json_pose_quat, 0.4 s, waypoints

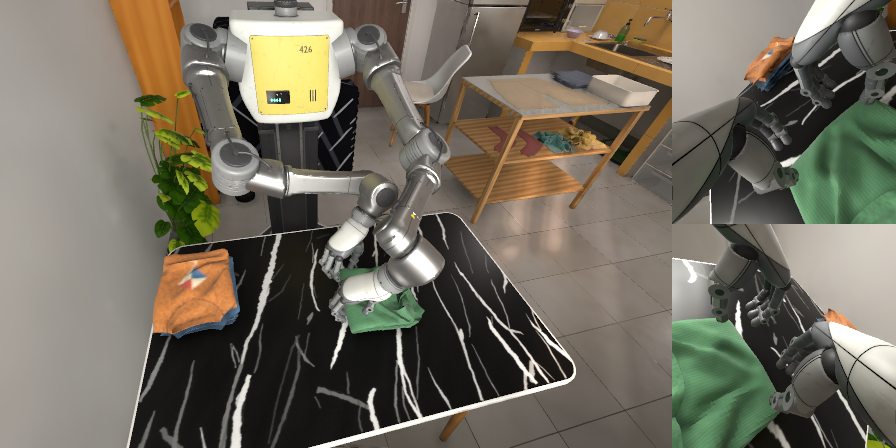R 580 61 800, 0 -1 -100, 43 -90 1, 36, tips 14 25 134, 25 76 135, 6 77 135, -12 77 131. L 699 56 800, 0 0 -100, 26 96 0, 36, tips 14 -25 134, 25 -77 135, 6 -77 135, -11 -77 132. Base. Camera 1094 -113 1461, -71 20 -67, 23 97 4
{"right": {"position": [0.580, 0.061, 0.800], "rotation": [0.003, 0.975, 0.221, -0.001], "gripper": 0.036, "thumb": [0.014, 0.025, 0.134], "index": [0.025, 0.076, 0.135], "middle": [0.006, 0.077, 0.135], "ring": [-0.012, 0.077, 0.131]}, "left": {"position": [0.699, 0.056, 0.800], "rotation": [0.001, -0.133, -0.991, 0.000], "gripper": 0.036, "thumb": [0.014, -0.025, 0.134], "index": [0.025, -0.077, 0.135], "middle": [0.006, -0.077, 0.135], "ring": [-0.011, -0.077, 0.132]}, "base": [0.000, 0.000, 0.000]}

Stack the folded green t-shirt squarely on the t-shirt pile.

{"right": {"position": [0.580, 0.059, 0.761], "rotation": [-0.001, 0.970, 0.245, 0.000]}, "left": {"position": [0.699, 0.055, 0.761], "thumb": [0.014, -0.024, 0.134]}}
